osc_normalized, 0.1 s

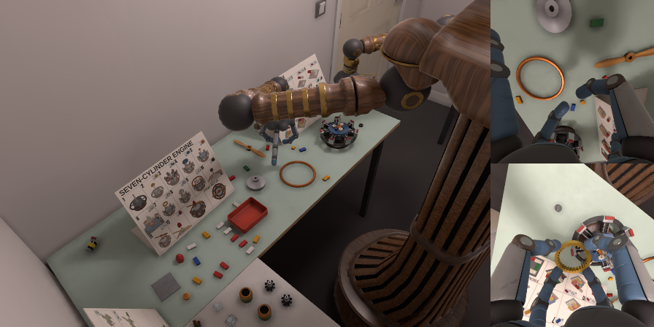R 583 -80 954, 1 0 -100, 3 100 0, 68, tips 0 -43 178, 45 0 178, 0 45 178, -43 0 178. L 572 309 928, 0 0 -100, 69 72 0, 25, tips 0 23 163, 146 0 158, 0 -23 163, -146 0 157. Base. Camera -408 981 1965, 64 -32 -70, -52 -85 -9

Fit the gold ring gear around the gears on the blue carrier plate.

[-0.062, 0.095, 0.072, 0.004, 0.001, 0.077, 0.45, 0.000, 0.000, 0.000, 0.000, 0.000, 0.000, 0.000, 0.000, 0.000, 0.000, 0.000, 0.000, 0.001, 0.002, -0.001, 0.000, 0.000, 0.000, 0.74, 0.000, 0.000, 0.000, 0.000, 0.000, 0.000, 0.000, 0.000, 0.000, 0.000, 0.000, 0.000, 0.000, 0.000, 0.000]
